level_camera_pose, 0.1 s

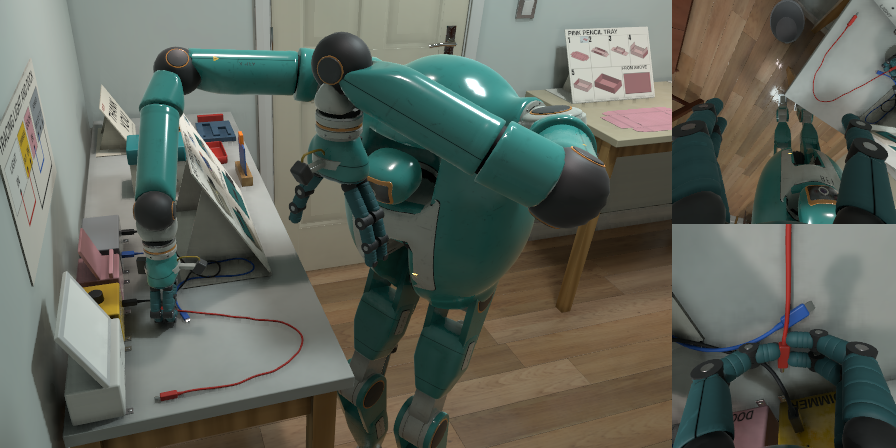R -303 758 919, 1 100 -1, 6 -1 -100, 4, tips 0 -11 128, 12 10 130, -12 10 130. L 13 423 698, 0 100 0, -76 0 66, 126, tips 0 75 145, 12 -74 147, -12 -74 147. Base. Camera 757, 2 51 86, 100 -4 0
R424689480501600499506499400004t500500500i500500500m500500500 L503606425500600500424500566126t500500500i500500500m500500500 B500500500

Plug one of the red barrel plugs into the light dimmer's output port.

R424689480501600499506499400000t500512493i500490495m500490494
